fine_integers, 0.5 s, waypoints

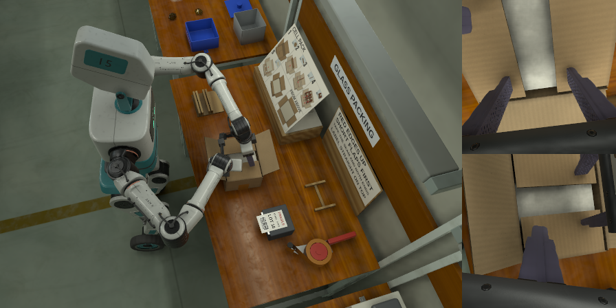R 451 -136 1000, 19 38 -90, 98 -16 14, 0. L 545 -64 966, 23 3 -97, -11 99 0, 82. Base. Camera 339 -853 2454, 7 47 -88, 100 -7 5
45085,-13552,99957,-21879,-19235,-6090,0,54495,-6373,96603,-1528,29038,200,8234,0,0,0

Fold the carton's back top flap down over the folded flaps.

35838,-15174,103886,-19258,-19255,-5168,0,54493,-6382,96455,-1524,29015,145,8233,-1,2,-2
